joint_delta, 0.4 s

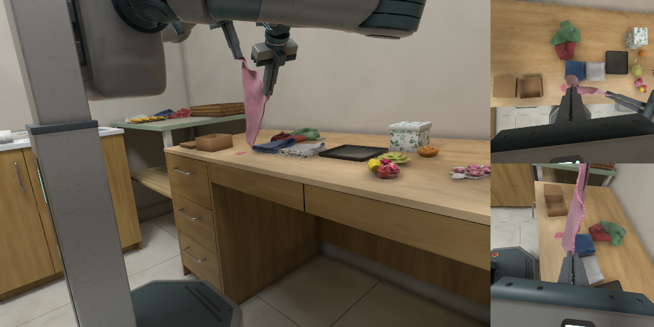R joints 67 54 -66 141 72 -66 10, 477 -101 964, 28 58 -77, 94 -31 11, 3. L joints 102 30 -73 125 95 -98 105, 502 75 1104, 26 -10 -96, 15 -98 14, 3. Torso joints 668. Base. Camera -209 -832 962, 59 77 -23, 78 -62 -9

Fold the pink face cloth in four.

R567535505498626418424501 L470487506502533538610501
